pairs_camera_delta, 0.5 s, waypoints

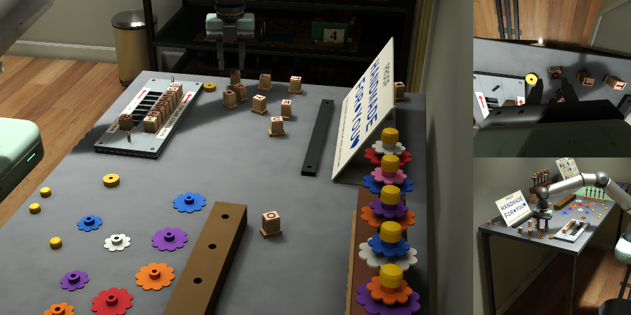R -12 -226 1490, 2 85 53, 100 0 -3, 37. Base. Camera 668, -3 -85 -53

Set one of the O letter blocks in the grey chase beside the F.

position x=+9 y=-1 z=+10 rotation rx=+0.1 ry=+0.0 rz=-0.4
